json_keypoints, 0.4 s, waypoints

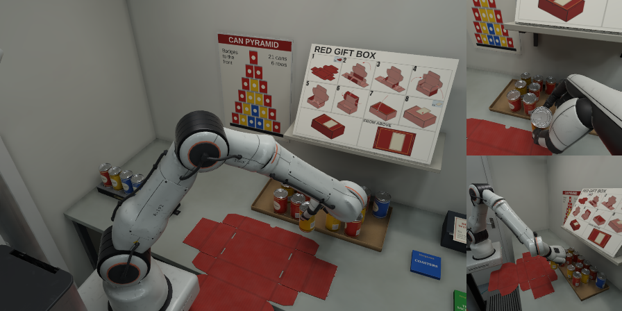R 535 -328 162, 8 49 -87, 99 -15 0, 28, tips 21 34 176, 21 101 177, 9 64 89, -14 61 80, -31 59 72. Base. Camera -332 -517 1011, 72 38 -58, 42 -90 -6
{"arm": {"points": [525.3, -386.7, 266.4, 511.3, -324.1, 162.3, 558.3, -331.4, 162.5], "thumb": [20.7, 33.8, 176.0], "index": [21.3, 101.0, 177.4], "middle": [9.0, 64.4, 89.1], "ring": [-14.3, 61.2, 79.7], "little": [-31.0, 59.0, 72.5]}, "base": [0.0, 0.0, 0.000]}

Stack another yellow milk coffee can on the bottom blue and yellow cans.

{"arm": {"points": [543.0, -233.2, 296.7, 507.5, -179.7, 194.0, 538.4, -169.1, 194.0], "thumb": [23.3, 64.7, 167.1], "index": [25.6, 70.1, 168.4], "middle": [9.1, 63.6, 89.8], "ring": [-14.5, 61.6, 79.4], "little": [-30.3, 58.9, 72.5]}}
